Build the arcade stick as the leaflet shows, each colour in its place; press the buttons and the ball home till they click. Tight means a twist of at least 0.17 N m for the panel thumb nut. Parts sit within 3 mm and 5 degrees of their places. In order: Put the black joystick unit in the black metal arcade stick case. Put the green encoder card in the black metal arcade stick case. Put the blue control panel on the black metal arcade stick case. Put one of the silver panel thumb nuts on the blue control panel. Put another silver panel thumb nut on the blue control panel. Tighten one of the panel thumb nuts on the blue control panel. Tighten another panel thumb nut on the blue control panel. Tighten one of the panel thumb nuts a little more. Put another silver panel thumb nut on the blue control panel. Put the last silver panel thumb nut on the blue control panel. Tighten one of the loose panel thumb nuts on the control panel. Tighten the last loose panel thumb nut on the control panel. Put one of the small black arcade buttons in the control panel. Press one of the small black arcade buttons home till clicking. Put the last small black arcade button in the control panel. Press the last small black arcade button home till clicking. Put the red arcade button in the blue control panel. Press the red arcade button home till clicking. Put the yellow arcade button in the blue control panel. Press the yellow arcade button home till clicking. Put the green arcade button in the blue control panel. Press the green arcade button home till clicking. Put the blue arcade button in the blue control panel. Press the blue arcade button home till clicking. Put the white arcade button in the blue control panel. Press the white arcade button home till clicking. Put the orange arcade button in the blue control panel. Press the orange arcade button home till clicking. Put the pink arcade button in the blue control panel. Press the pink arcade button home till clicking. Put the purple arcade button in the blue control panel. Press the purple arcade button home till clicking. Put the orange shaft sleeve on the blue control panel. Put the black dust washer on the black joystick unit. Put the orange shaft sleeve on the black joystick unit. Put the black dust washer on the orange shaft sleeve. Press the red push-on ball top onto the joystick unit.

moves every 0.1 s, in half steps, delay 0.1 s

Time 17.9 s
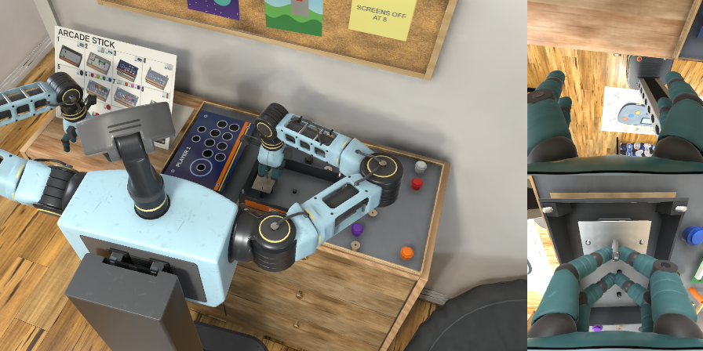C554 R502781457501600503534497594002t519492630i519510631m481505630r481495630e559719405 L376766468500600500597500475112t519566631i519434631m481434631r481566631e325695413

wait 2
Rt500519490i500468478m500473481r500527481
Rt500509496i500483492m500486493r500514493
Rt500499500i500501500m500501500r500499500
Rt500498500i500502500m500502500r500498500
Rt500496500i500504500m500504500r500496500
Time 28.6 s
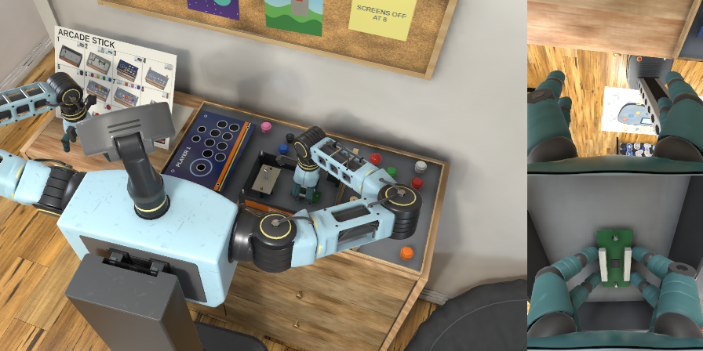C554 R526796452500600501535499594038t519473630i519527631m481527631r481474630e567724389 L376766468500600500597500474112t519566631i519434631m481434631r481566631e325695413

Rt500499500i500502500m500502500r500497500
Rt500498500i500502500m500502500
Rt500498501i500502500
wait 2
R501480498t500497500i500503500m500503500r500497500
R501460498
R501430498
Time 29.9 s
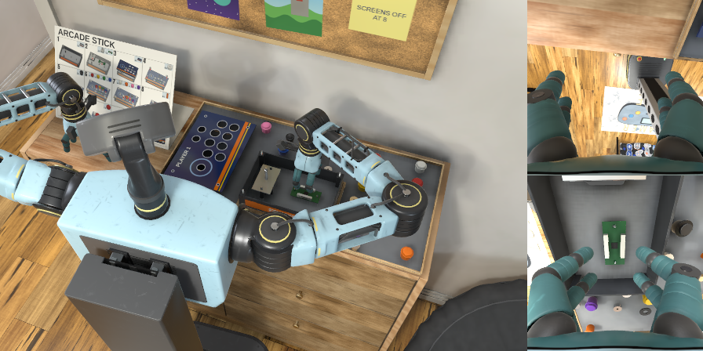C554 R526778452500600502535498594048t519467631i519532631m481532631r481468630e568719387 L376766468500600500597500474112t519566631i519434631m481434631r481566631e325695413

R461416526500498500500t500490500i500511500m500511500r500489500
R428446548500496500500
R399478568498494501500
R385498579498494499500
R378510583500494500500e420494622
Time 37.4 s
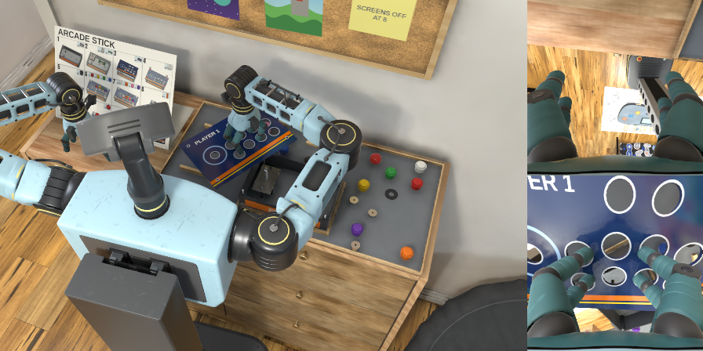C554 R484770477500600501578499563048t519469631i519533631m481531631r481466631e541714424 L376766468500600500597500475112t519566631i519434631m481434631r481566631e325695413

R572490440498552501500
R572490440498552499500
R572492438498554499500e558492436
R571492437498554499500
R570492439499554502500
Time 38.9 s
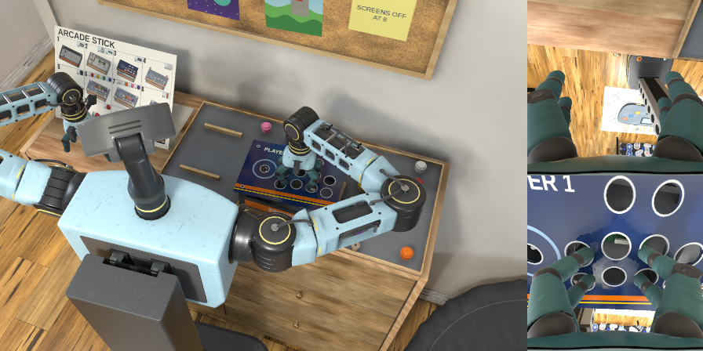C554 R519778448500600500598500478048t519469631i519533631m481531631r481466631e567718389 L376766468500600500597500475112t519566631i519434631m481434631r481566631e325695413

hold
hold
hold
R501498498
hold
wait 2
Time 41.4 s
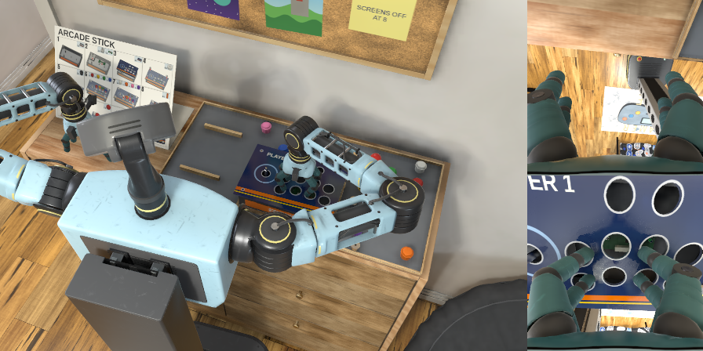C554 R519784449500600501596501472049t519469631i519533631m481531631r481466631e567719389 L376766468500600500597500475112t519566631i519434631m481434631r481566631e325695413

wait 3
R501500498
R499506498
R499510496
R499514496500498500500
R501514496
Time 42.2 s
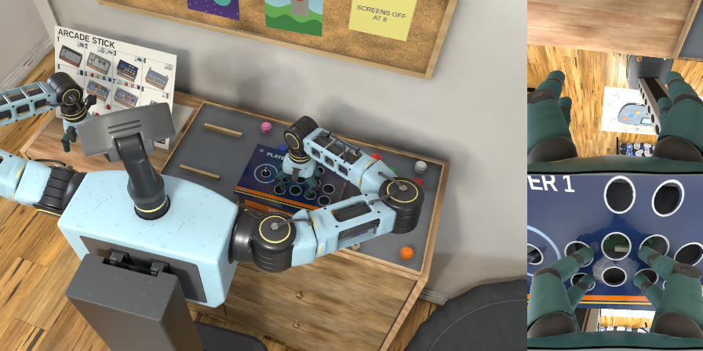C554 R519785449500600501596501472048t519469631i519533631m481531631r481466631e567720389 L376766468500600500597500475112t519566631i519434631m481434631r481566631e325695413

R501512498
hold
hold
hold
R499500498500500500500t500508499i500485497m500485497r500516497
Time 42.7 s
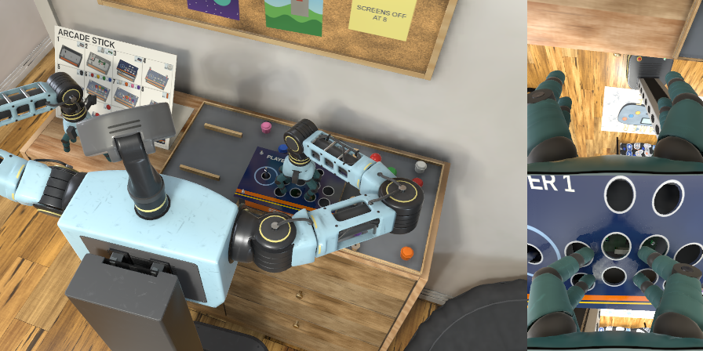C554 R519787449500600500596500472049t519468631i519534631m481531631r481466631e567720389 L376766468500600500597500474112t519566631i519434631m481434631r481566631e325695413

Rt500503499i500495499m500495499r500506499
Rt500499500i500501500m500501500r500499500
Rt500497500i500503500m500503500r500497500
Rt500495500i500505500m500505500r500495500
Rt500491500i500508500m500509500r500492500
Rt500493500i500506500r500495500
R501498498t500496500i500502500m500505500r500498500
hold
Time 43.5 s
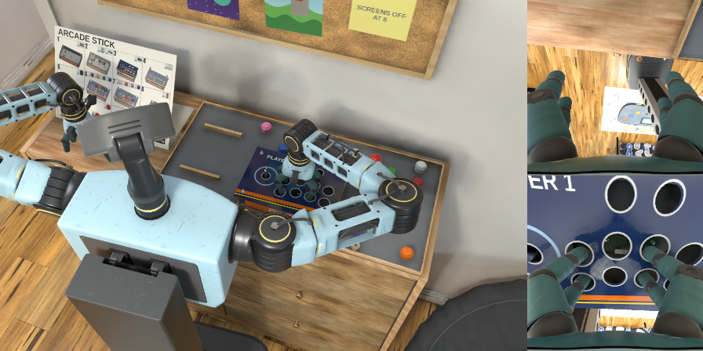C554 R519787449500600500596500473065t519460631i519541631m481539631r481459631e567720390 L376766468500600500597500475112t519566631i519434631m481434631r481566631e325695413

hold
R501480498
R502462499500496500500t500507500i500494500m500494500r500506500
R508444507500478500500t500513500i500488500m500488500r500512500
R515438513500454500500t500512500i500488500m500488500r500512500
R523448521500430500500t500503500i500495500m500495500r500505500
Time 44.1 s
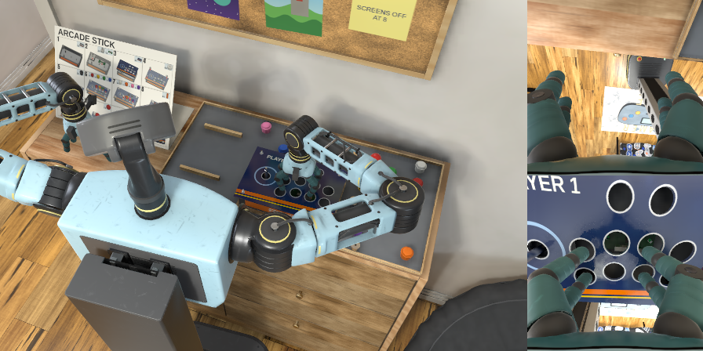C554 R519783449500600500597500475055t519465631i519537631m481537631r481463631e567719389 L376766468500600500597500475112t519566631i519434631m481434631r481566631e325695413

R526464526500416500500t500513497i500479495m500479495r500521495
R529482529500408500500t500504500i500493499m500493499r500507499
R530492532501404498500t500514497i500480494m500480494r500520494e496494513
R530496532501402498500t500496502i500506502m500506502r500494502e492494514
R530498532501402498500e494494515
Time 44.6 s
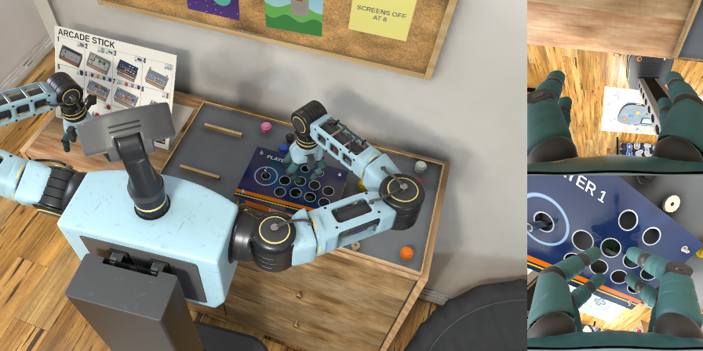C554 R524776454499600500596501527025t519478630i519519629m481519629r481481629e567718390 L376766468500600500597500475112t519566631i519434631m481434631r481566631e325695413

R531498530500402500500i500511503m500511503e494496515
R531498530500402500500
R530498532500402500500t500499500
R530498532502402499500
R530498532502402499500
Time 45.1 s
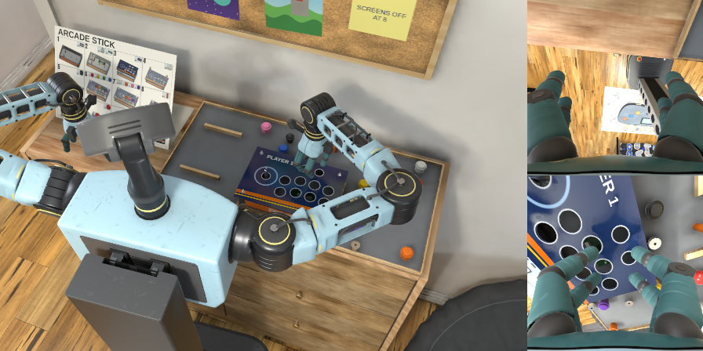C554 R530776461499600499561501580037t519473631i519526631m481526631r481474631e566717393 L376766468500600500597500474112t519566631i519434631m481434631r481566631e325695413

R531498530502402499500
R531500530500402500500
R531500530500402500500e491498518
R530498532500402500500e491496518
R530498532502400499500e489496522
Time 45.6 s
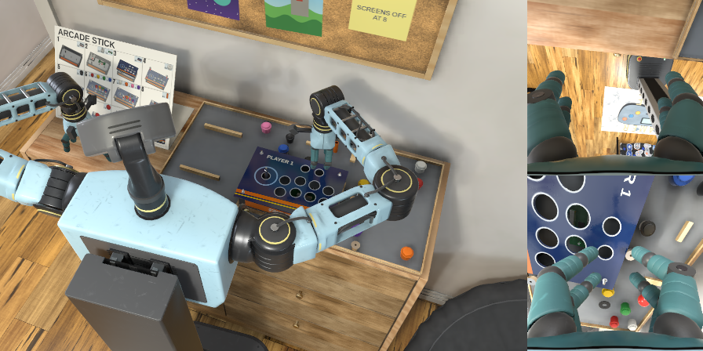C554 R536776467499600499500501600037t519473631i519527631m481527631r481474631e564718396 L376766468500600500597500475112t519566631i519434631m481434631r481566631e325695413

R530498532502400499500e489500522
R530500532502402499500e489502522
R530502532501402498500e485498523
R531512530501404498500
R529536527501410498500
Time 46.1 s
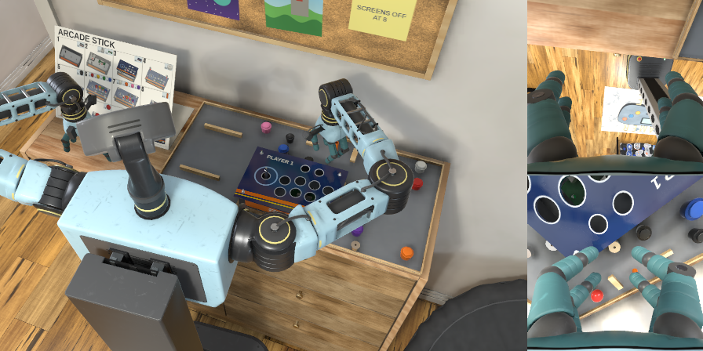C554 R541776474500600500439500579037t519473631i519527631m481527631r481474631e563717400 L376766468500600500597500474112t519566631i519434631m481434631r481566631e325695413

R524560524501422498500
R516572515500446500500
R508568507
R504548501502488501500
R501526498
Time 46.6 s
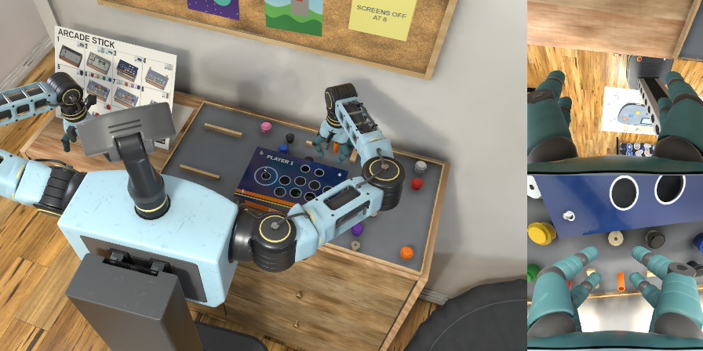C554 R546786478500600499410500543037t519473631i519527631m481527631r481474631e560721404 L376766468500600500597500475112t519566631i519434631m481434631r481566631e325695413

hold
hold
hold
hold
R498510499
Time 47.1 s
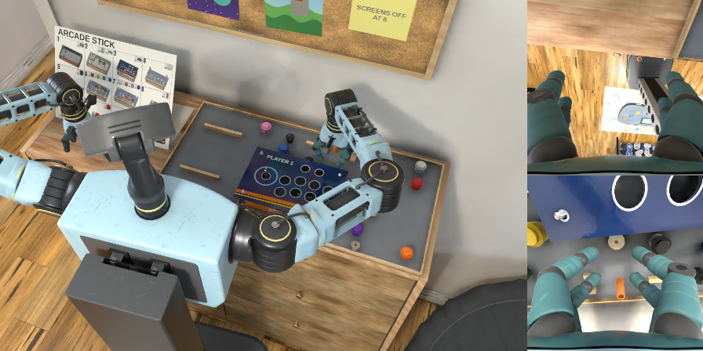C554 R546789478500600500409500542037t519473631i519527631m481527631r481474631e560722404 L376766468500600500597500475112t519566631i519434631m481434631r481566631e325695413

R496524499
R496540499
R499550498
R501548498
R501538498
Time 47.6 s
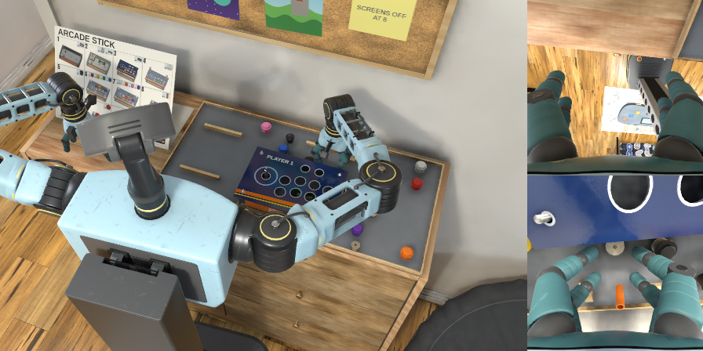C554 R545795479500600500409500542037t519473631i519527631m481527631r481474631e559724404 L376766468500600500597500475112t519566631i519434631m481434631r481566631e325695413

R501524498
hold
hold
Rt500506500i500494500m500495500r500506500
R499500496t500513500i500488500m500488500r500512500
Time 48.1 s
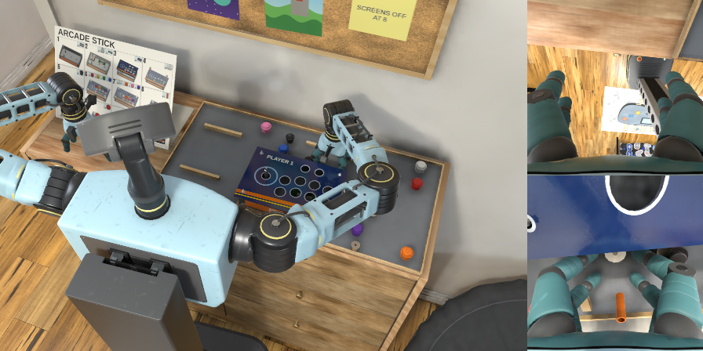C554 R545799479500600500409500542037t519473631i519527631m481527631r481474631e559726405 L376766468500600500597500474112t519566631i519434631m481434631r481566631e325695413

Rt500513500i500488500r500512500
Rt500502499i500498499m500498499r500503499
Rt500503498i500494498m500496498r500505498
Rt500507497i500488496m500492497r500509496
Rt500508497i500487496m500489497r500511496
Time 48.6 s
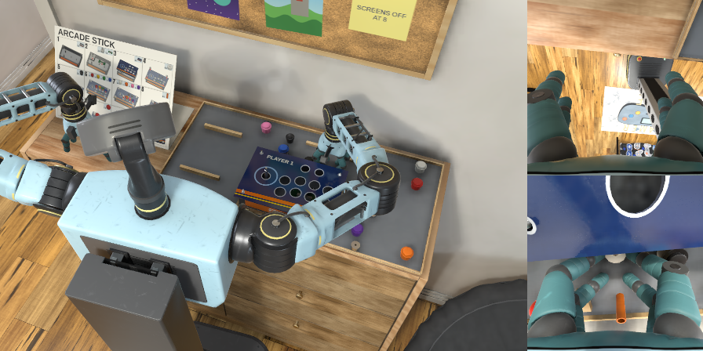C554 R545799478500600500409500542021t519482631i519519631m481517630r481485630e559726405 L376766468500600500597500475112t519566631i519434631m481434631r481566631e325695413

Rt500509497i500487496m500491497r500509497
Rt500509497
Ri500487495
Ri500486495
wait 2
R501482498
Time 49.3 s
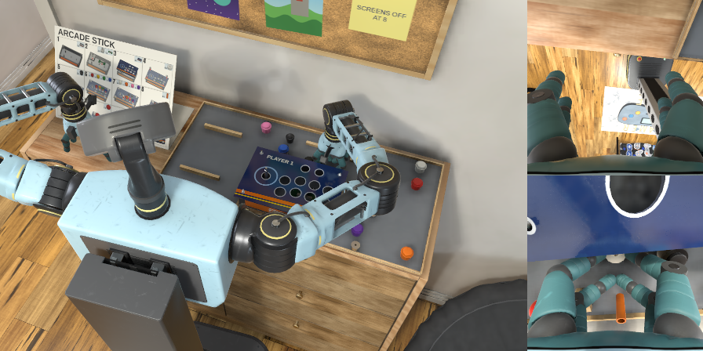C554 R545799478500600500409500542019t519483630i519518631m481508627r481494627e559726405 L376766468500600500597500475112t519566631i519434631m481434631r481566631e325695413

R501462498
R501434498e505472497
R498414499e506464495
R487402500500496500500e504456501
R470402502500492500500e498460508
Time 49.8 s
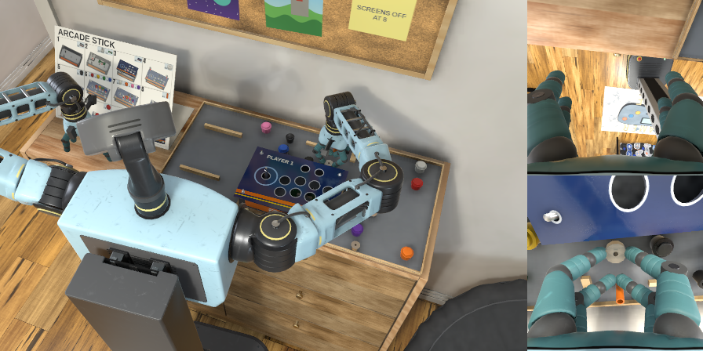C554 R545790479500600500409500542019t519483630i519518631m481508627r481494627e560723404 L376766468500600500597500475112t519566631i519434631m481434631r481566631e325694413

R434422506500484500500
R401444510498476499500
R375464513498470499500
R362474516500466500500
R356480516500464500500
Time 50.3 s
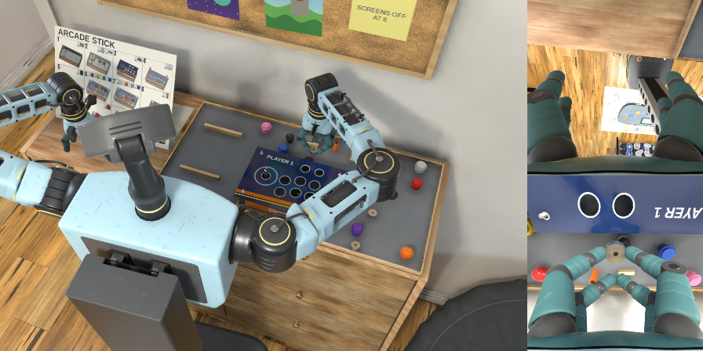C554 R530777481500600500405500530018t519483630i519518631m481508627r481494627e558718408 L376766468500600500597500475112t519566631i519434631m481434631r481566631e325695412

R356482516500464500500
R356484514500464500500e436492562
R363484514499466502500e433492559
R384486512501472502500e440490549
R412488508501478502500
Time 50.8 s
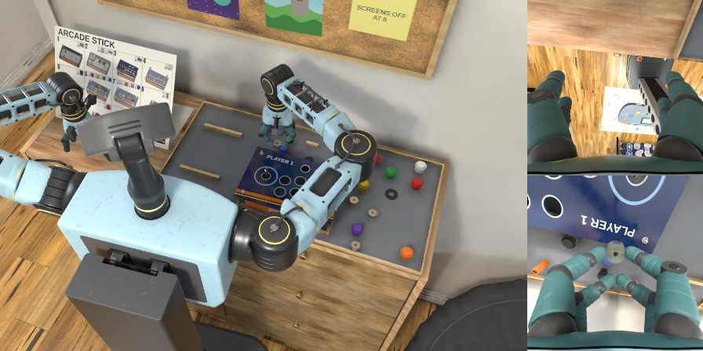C554 R503774484501600500400501507018t519483630i519518631m481508627r481494627e547716419 L376766468500600500597500474112t519566631i519434631m481434631r481566631e325695413

R447492503
hold
hold
hold
hold
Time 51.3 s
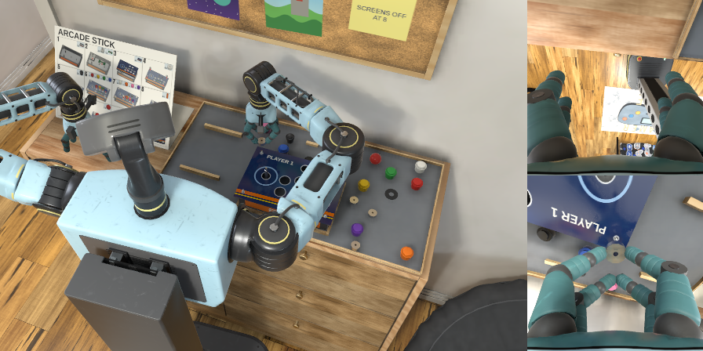C554 R494773485500600500400500500018t519483630i519518631m481508627r481494627e541716424 L376766468500600500597500474112t519566631i519434631m481434631r481566631e325695413

hold
R501500498
R501504498
R501520498
R501534498
R501542498
R502540499
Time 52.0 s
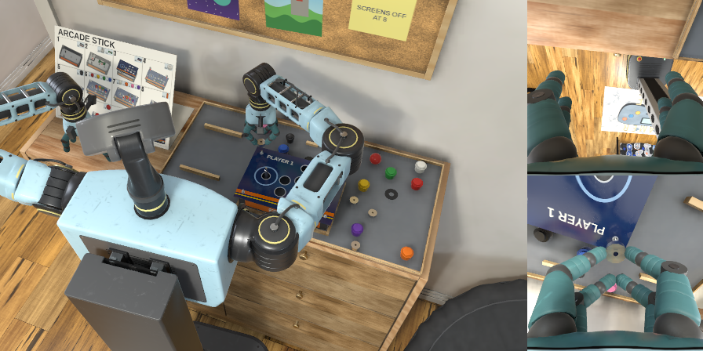C554 R494775485500600500400500500018t519483630i519518631m481508627r481494627e540717424 L376766468500600500597500475112t519566631i519434631m481434631r481566631e325695413

R503534497
R503526497
R503520497
R501516496
R501512496
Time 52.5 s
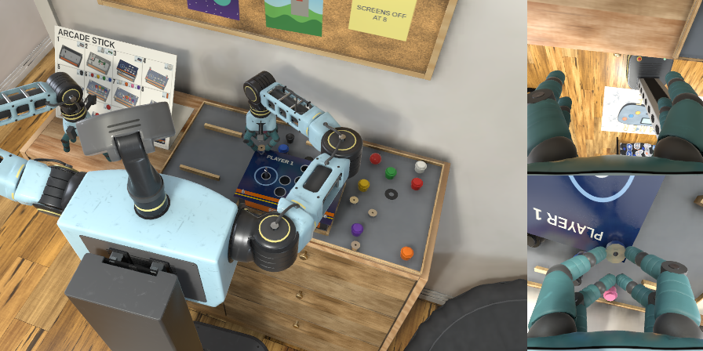C554 R494782485500600500400500500018t519483630i519518631m481508627r481494627e540720424 L376766468500600500597500475112t519566631i519434631m481434631r481566631e325695413

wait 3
Rt500506499i500489497
Rt500502500i500496499m500499500r500501500
Rt500499500i500501500m500501500r500499500
Rt500497499i500504500m500503500r500497500
Rt500496499i500505500m500505500r500495500
Rt500493500i500508500m500512502r500487502
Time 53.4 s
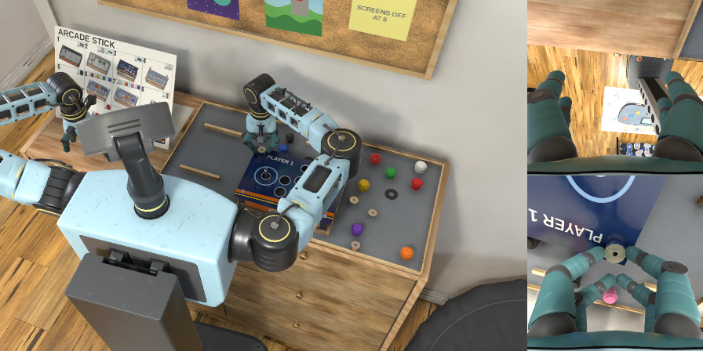C554 R494783485500600500400500500022t519481631i519519631m481509627r481493627e540721424 L376766468500600500597500475112t519566631i519434631m481434631r481566631e325695413

Rt500495500i500504500m500512503r500486503
Rm500511503r500488503
Rr500492502
Rm500504501
Rt500500501
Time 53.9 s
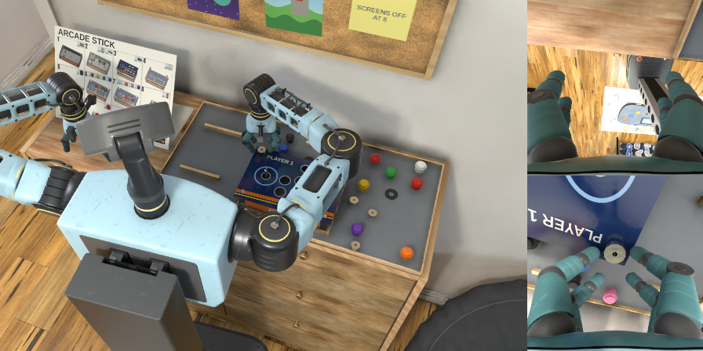C554 R494783485500600500400500500034t519475631i519525631m481522630r481478630e540721424 L376766468500600500597500475112t519566631i519434631m481434631r481566631e325695413

hold
hold
Rm500501500
hold
R503498497
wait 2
R501480496t500498499i500502500m500503500r500497500 L505482497500498500500
R501466496 L507468498500496500500
R501464496t500498500i500502500 L507466498500494500500e490534505
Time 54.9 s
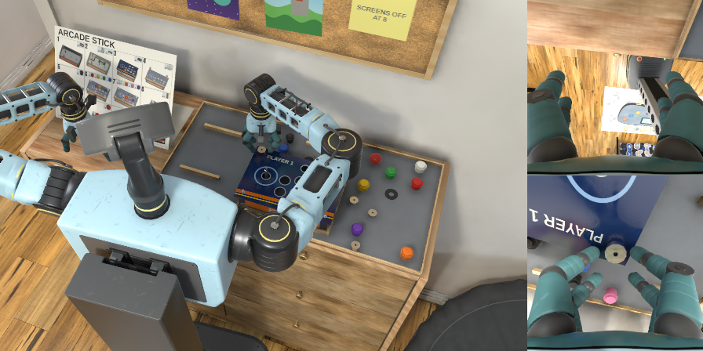C554 R494783485500600500400500500035t519474631i519525631m481525631r481475631e540720424 L376766468500600500597500475112t519566631i519434631m481434631r481566631e325695413

Le483566509
Le480586513
Le485580514
Le490568514
Le495556515
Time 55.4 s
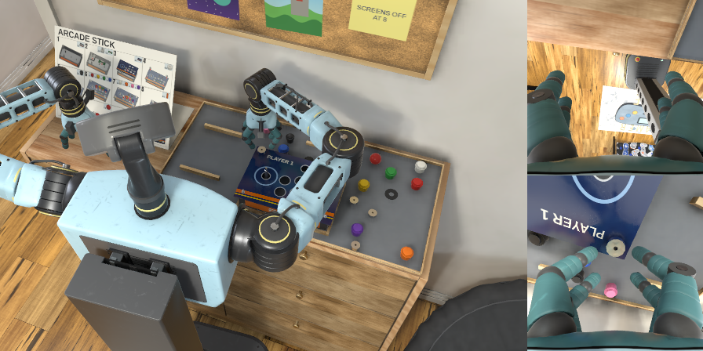C554 R494779485500600500400500500038t519472631i519527631m481528631r481473631e541719424 L377762468501600500597499477112t519566631i519434631m481434631r481566631e323704413

Le495546511
Le499536512
Le497532510
hold
hold
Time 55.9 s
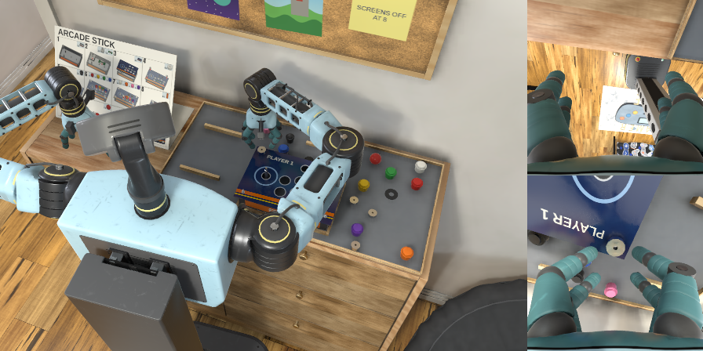C554 R494779485500600500400500500039t519472631i519527631m481528631r481473631e541719424 L377762468500600500597499477112t519566631i519434631m481434631r481566631e322712415

hold
hold
R507486490500510500500m500499500 L519496499500486500500t500488500i500512500m500512500r500488500e504514522
R520464475500528500500e522478483 L549492504500462500500e516522553
R534456456500552500500 L581492509500436500500t500489500i500511500m500511500r500489500
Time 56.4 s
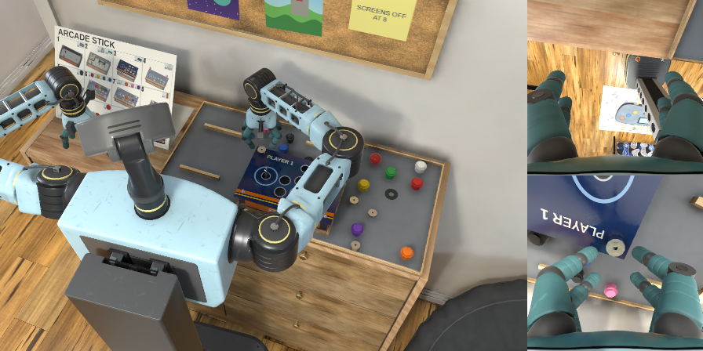C554 R494778485500600500400500500039t519472631i519527631m481528631r481473631e541719424 L377762468500600499598500478111t519563632i519436631m481436631r481564631e322714415

R549466439500572500500 L603498512502418501500t500489499i500510499m500510499r500490499
R559482428500586500500 L613506512500410500500t500489500i500511500m500511500r500489500
R563494421500594500500 L616512511502406501500t500489500i500511500m500511500r500489500e559518605
R562500416498598501500 L617514512501406498500t500488500i500512500m500512500r500488500
R562502416498600501500 L615514513502406501500t500488500i500511500m500511500r500489500
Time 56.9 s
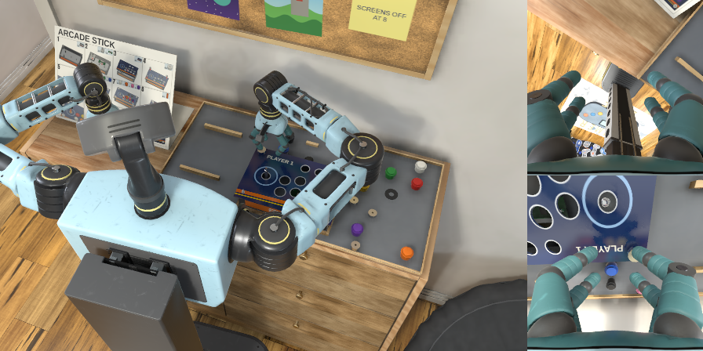C554 R502773475500600501410500543039t519472631i519527631m481527631r481473631e551716415 L395762471500600499596500527074t519544631i519454631m481454631r481546631e330721433

R562504416498600501500e556496423 L615514513500406500500t500488500i500511500m500511500r500489500
R562504416498600499500 L615516513502404501500t500489500i500512500m500512500r500488500
R562504416498598499500 L615516513502404499500t500495500i500511500m500511500r500489500e588464578
R562502416498598501500 L615516513502404499500t500496500i500505500m500505500r500495500
R562502416499598502500 L615514513502404499500t500499500e594456563
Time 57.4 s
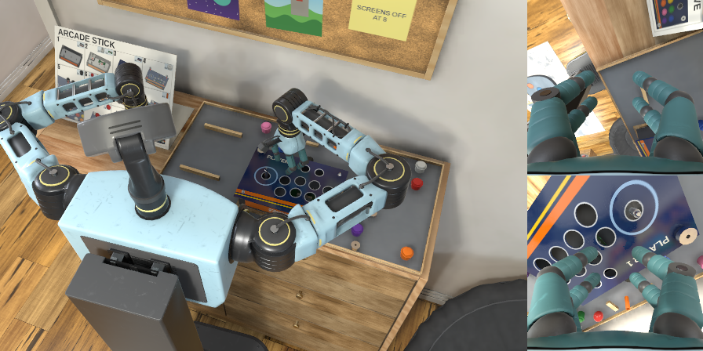C554 R514773460501600501454499589039t519472631i519527631m481527631r481473631e563715400 L417765474500600499562501578041t519527631i519470631m481470631r481530631e345723451

R562504416499600502500 L613516512501404498500t500494498i500507498m500507498r500493498e598482558
R562504418498600499500 L615516513501406498500t500499500i500501500m500501500r500499500e604494551
R562504418498598499500 L614516515501406498500t500496499i500507498m500507498r500493498e606502544
R559502419498598499500 L614516515502406499500t500502501i500500501m500500501r500500501e608502536
R560502417498598501500 L613516514502404499500
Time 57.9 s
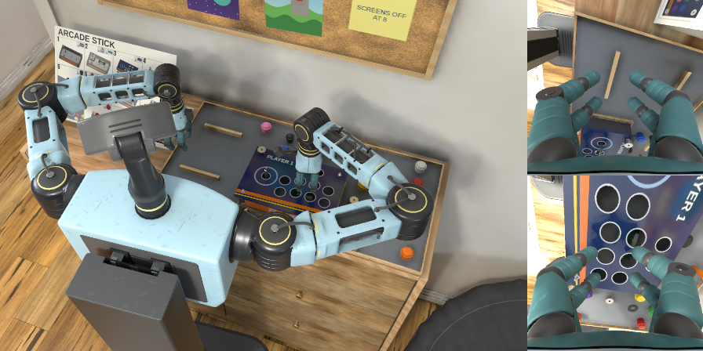C554 R526774444500600501518499598039t519472631i519527631m481527631r481473631e570716381 L439768477499600499504501600032t519524631i519475631m481476631r481524631e364717462

R560502417499598502500 L613516514502404499500i500498501m500498501r500502501
R560502417500598500500 L613516514501404496500
R559502419498598499500 L613516514501404496500
R557502419498598499500 L613516514501404496500
R557502421498598499500 L613516514502404499500
